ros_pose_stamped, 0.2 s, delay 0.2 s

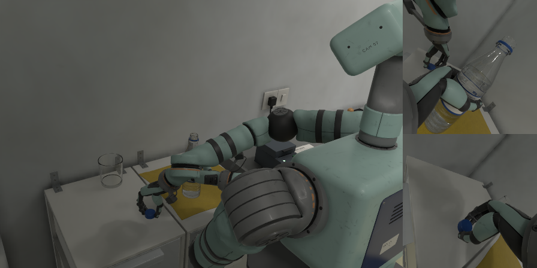R 450 228 44, -1 0 -100, 83 56 -1, 25, tips 13 19 105, 18 57 106, 4 56 105. L 517 59 116, 100 1 -7, 1 -100 0, 41, tips 12 -16 104, 17 -77 107, 4 -63 106. Camera -254 575 708, 72 -52 -46, -55 -83 7
right_pose: {position: {x: 0.4498, y: 0.2277, z: 0.0441}, orientation: {x: -0.469, y: -0.883, z: 0.003, w: 0.003}}
right_gripper: {position: 0.0247}
right_thumb: {thumb_x: 0.0127, thumb_y: 0.0195, thumb_z: 0.1045}
right_index: {index_x: 0.0177, index_y: 0.0575, index_z: 0.1060}
right_middle: {middle_x: 0.0036, middle_y: 0.0561, middle_z: 0.1055}
left_pose: {position: {x: 0.5166, y: 0.0585, z: 0.1160}, orientation: {x: -0.732, y: -0.003, z: -0.682, w: 0.003}}
left_gripper: {position: 0.0414}
left_thumb: {thumb_x: 0.0122, thumb_y: -0.0160, thumb_z: 0.1040}
left_index: {index_x: 0.0170, index_y: -0.0768, index_z: 0.1071}
left_middle: {middle_x: 0.0037, middle_y: -0.0630, middle_z: 0.1060}

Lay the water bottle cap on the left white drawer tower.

right_pose: {position: {x: 0.4493, y: 0.2264, z: 0.0168}, orientation: {x: -0.467, y: -0.884, z: 0.000, w: 0.001}}
right_gripper: {position: 0.0097}
right_thumb: {thumb_x: 0.0138, thumb_y: 0.0337, thumb_z: 0.1014}
right_index: {index_x: 0.0171, index_y: 0.0474, index_z: 0.1036}
right_middle: {middle_x: 0.0038, middle_y: 0.0520, middle_z: 0.1042}
left_pose: {position: {x: 0.5163, y: 0.0582, z: 0.1167}, orientation: {x: -0.732, y: -0.002, z: -0.681, w: 0.003}}
left_gripper: {position: 0.0267}
left_thumb: {thumb_x: 0.0148, thumb_y: -0.0350, thumb_z: 0.1001}
left_index: {index_x: 0.0177, index_y: -0.0694, index_z: 0.1079}
left_middle: {middle_x: 0.0035, middle_y: -0.0530, middle_z: 0.1028}
